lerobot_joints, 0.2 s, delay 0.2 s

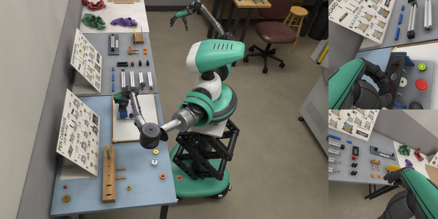R joints 126 93 -71 105 -87 98 -168, 404 -459 329, 0 1 -100, 100 0 0, 96, tips 15 -12 123, 21 106 124, 4 106 125, -13 107 122, -28 104 102. L joints 117 68 -105 121 74 -56 38, 508 185 100, -1 0 -100, -93 37 1, 17, tips 16 -31 124, 23 -64 125, 6 -62 125, -10 -41 59, -21 -39 53. Torso joints 198. Base. Camera -90 1158 1286, 22 -64 -73, -92 -38 6
{"right_j1.pos": 126.3, "right_j2.pos": 93.1, "right_j3.pos": -70.7, "right_j4.pos": 104.9, "right_j5.pos": -86.9, "right_j6.pos": 97.9, "right_j7.pos": -167.7, "right_grip.pos": 100, "right_thumb_x.pos": 15.0, "right_thumb_y.pos": -12.0, "right_thumb_z.pos": 123.1, "right_index_x.pos": 21.1, "right_index_y.pos": 105.7, "right_index_z.pos": 124.2, "right_middle_x.pos": 3.9, "right_middle_y.pos": 106.3, "right_middle_z.pos": 125.3, "right_ring_x.pos": -12.5, "right_ring_y.pos": 106.7, "right_ring_z.pos": 121.6, "right_little_x.pos": -28.1, "right_little_y.pos": 104.4, "right_little_z.pos": 102.2, "left_j1.pos": 116.8, "left_j2.pos": 67.6, "left_j3.pos": -105.0, "left_j4.pos": 121.3, "left_j5.pos": 73.8, "left_j6.pos": -56.4, "left_j7.pos": 38.0, "left_grip.pos": 18, "left_thumb_x.pos": 16.1, "left_thumb_y.pos": -30.6, "left_thumb_z.pos": 123.8, "left_index_x.pos": 23.1, "left_index_y.pos": -63.7, "left_index_z.pos": 125.0, "left_middle_x.pos": 5.6, "left_middle_y.pos": -62.2, "left_middle_z.pos": 124.6, "left_ring_x.pos": -10.0, "left_ring_y.pos": -41.2, "left_ring_z.pos": 58.9, "left_little_x.pos": -21.1, "left_little_y.pos": -39.2, "left_little_z.pos": 53.2, "t1.pos": 197.6, "forward.pos": 0.0, "left.pos": 0.0, "turn_left.pos": 0.0}

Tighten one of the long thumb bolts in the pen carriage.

{"right_j1.pos": 126.3, "right_j2.pos": 93.2, "right_j3.pos": -70.8, "right_j4.pos": 105.0, "right_j5.pos": -86.9, "right_j6.pos": 97.8, "right_j7.pos": -167.7, "right_grip.pos": 100, "right_thumb_x.pos": 14.9, "right_thumb_y.pos": -12.0, "right_thumb_z.pos": 123.1, "right_index_x.pos": 21.1, "right_index_y.pos": 105.6, "right_index_z.pos": 124.3, "right_middle_x.pos": 3.9, "right_middle_y.pos": 106.3, "right_middle_z.pos": 125.3, "right_ring_x.pos": -12.6, "right_ring_y.pos": 106.7, "right_ring_z.pos": 121.6, "right_little_x.pos": -28.2, "right_little_y.pos": 104.3, "right_little_z.pos": 102.2, "left_j1.pos": 109.3, "left_j2.pos": 65.4, "left_j3.pos": -98.0, "left_j4.pos": 105.1, "left_j5.pos": 112.9, "left_j6.pos": -56.6, "left_j7.pos": -33.2, "left_grip.pos": 3, "left_thumb_x.pos": 15.7, "left_thumb_y.pos": -42.9, "left_thumb_z.pos": 120.1, "left_index_x.pos": 22.2, "left_index_y.pos": -56.1, "left_index_z.pos": 122.9, "left_middle_x.pos": 5.5, "left_middle_y.pos": -55.9, "left_middle_z.pos": 122.1, "left_ring_x.pos": -10.0, "left_ring_y.pos": -42.1, "left_ring_z.pos": 56.1, "left_little_x.pos": -20.9, "left_little_y.pos": -39.6, "left_little_z.pos": 52.1, "t1.pos": 197.8, "forward.pos": -0.2, "left.pos": -0.1, "turn_left.pos": 0.0}
